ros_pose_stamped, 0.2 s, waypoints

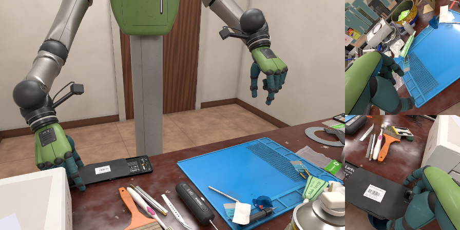R 661 -158 13, -10 33 -94, 96 29 0, 53, tips 15 0 124, 15 95 125, 7 43 74, -10 40 66, -21 39 59. L 527 333 157, 0 3 -100, -97 -24 0, 29, tips 15 -16 124, 15 -77 125, 6 -44 74, -10 -40 66, -22 -39 60. Camera 1145 19 382, -91 9 -41, 9 100 2
right_pose: {position: {x: 0.6611, y: -0.1576, z: 0.0131}, orientation: {x: -0.585, y: -0.792, z: -0.104, w: 0.141}}
right_gripper: {position: 0.0535}
right_thumb: {thumb_x: 0.0150, thumb_y: 0.0005, thumb_z: 0.1244}
right_index: {index_x: 0.0153, index_y: 0.0946, index_z: 0.1248}
right_middle: {middle_x: 0.0066, middle_y: 0.0433, middle_z: 0.0737}
right_ring: {ring_x: -0.0098, ring_y: 0.0399, ring_z: 0.0659}
right_little: {little_x: -0.0213, little_y: 0.0390, little_z: 0.0592}
left_pose: {position: {x: 0.5274, y: 0.3326, z: 0.1568}, orientation: {x: -0.787, y: 0.617, z: 0.010, w: 0.009}}
left_gripper: {position: 0.0293}
left_thumb: {thumb_x: 0.0149, thumb_y: -0.0163, thumb_z: 0.1244}
left_index: {index_x: 0.0148, index_y: -0.0773, index_z: 0.1250}
left_middle: {middle_x: 0.0063, middle_y: -0.0437, middle_z: 0.0744}
left_ring: {ring_x: -0.0102, ring_y: -0.0400, ring_z: 0.0659}
left_little: {little_x: -0.0216, little_y: -0.0391, little_z: 0.0597}

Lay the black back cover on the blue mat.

right_pose: {position: {x: 0.6598, y: -0.1579, z: 0.0110}, orientation: {x: -0.591, y: -0.788, z: -0.101, w: 0.143}}
right_gripper: {position: 0.0318}
right_thumb: {thumb_x: 0.0149, thumb_y: 0.0158, thumb_z: 0.1243}
right_index: {index_x: 0.0154, index_y: 0.0789, index_z: 0.1253}
right_middle: {middle_x: 0.0066, middle_y: 0.0433, middle_z: 0.0717}
right_ring: {ring_x: -0.0098, ring_y: 0.0409, ring_z: 0.0639}
right_little: {little_x: -0.0213, little_y: 0.0390, little_z: 0.0572}
left_pose: {position: {x: 0.5277, y: 0.3321, z: 0.1572}, orientation: {x: -0.787, y: 0.617, z: 0.011, w: 0.010}}
left_thumb: {thumb_x: 0.0146, thumb_y: -0.0160, thumb_z: 0.1242}
left_index: {index_x: 0.0147, index_y: -0.0775, index_z: 0.1251}
left_middle: {middle_x: 0.0063, middle_y: -0.0437, middle_z: 0.0747}
left_ring: {ring_x: -0.0095, ring_y: -0.0406, ring_z: 0.0664}
left_little: {little_x: -0.0212, little_y: -0.0392, little_z: 0.0594}
